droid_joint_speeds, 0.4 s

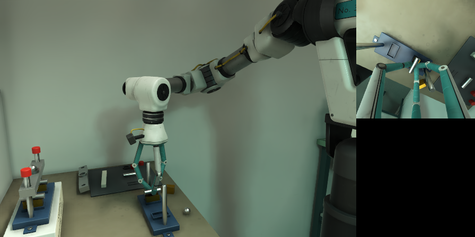R joints 16 65 -27 112 -118 88 -58, 392 -334 50, 3 0 -100, -1 -100 0, 6, tips 0 -16 198, 6 5 198, -2 5 198. Torso joints 440. Base. Camera 582 363 416, -36 -91 -21, -93 36 0

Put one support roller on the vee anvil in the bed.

[-0.02, -0.01, -0.01, -0.02, -0.02, -0.02, 0.03, 0.99, 0.000, -0.031, 0.011, 0.036, 0.025, 0.023, -0.039, 0.029, 0.023, 0.000, 0.000, 0.000, 0.000]
